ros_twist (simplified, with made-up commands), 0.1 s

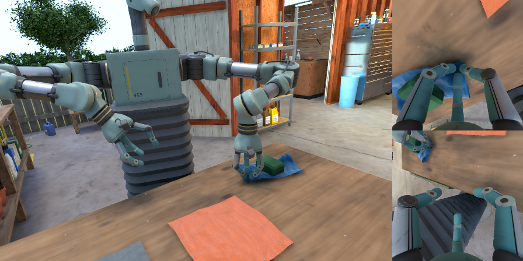R 365 -42 140, 2 59 -80, -2 -80 -59, 70, tips 0 -43 147, 38 22 147, -37 21 147. L 419 283 26, 0 -1 -100, 18 -98 1, 10, tips 0 13 146, 11 -6 147, -11 -6 147. Camera 1052 -10 428, -93 19 -33, 22 97 -8

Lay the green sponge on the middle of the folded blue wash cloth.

right_twist: {linear: {x: 0.000, y: 0.000, z: 0.000}, angular: {x: 0.00, y: 0.00, z: 0.00}}
right_gripper: {position: 0.070}
right_thumb: {thumb_x: 0.000, thumb_y: 0.000, thumb_z: 0.000}
right_index: {index_x: 0.000, index_y: 0.000, index_z: 0.000}
right_middle: {middle_x: 0.000, middle_y: 0.000, middle_z: 0.000}
left_twist: {linear: {x: 0.000, y: -0.001, z: -0.010}, angular: {x: 0.00, y: 0.00, z: 0.00}}
left_gripper: {position: 0.010}
left_thumb: {thumb_x: 0.000, thumb_y: 0.000, thumb_z: 0.000}
left_index: {index_x: 0.000, index_y: 0.000, index_z: 0.000}
left_middle: {middle_x: 0.000, middle_y: 0.000, middle_z: 0.000}
